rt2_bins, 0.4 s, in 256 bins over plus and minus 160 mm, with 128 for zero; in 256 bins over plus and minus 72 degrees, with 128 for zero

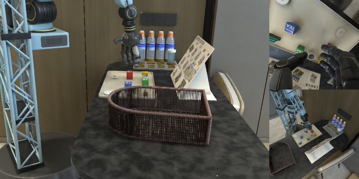R 483 -282 133, 14 1 -99, 12 99 2, 41, tips 0 -33 175, 30 31 178, 0 31 178, -30 31 178. Base. Camera -353 -1631 523, 50 80 -33, 85 -53 2

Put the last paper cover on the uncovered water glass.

0 47 87 109 128 129 102 185 128 128 128 128 128 128 128 128 128 128 128 128 128 128 128
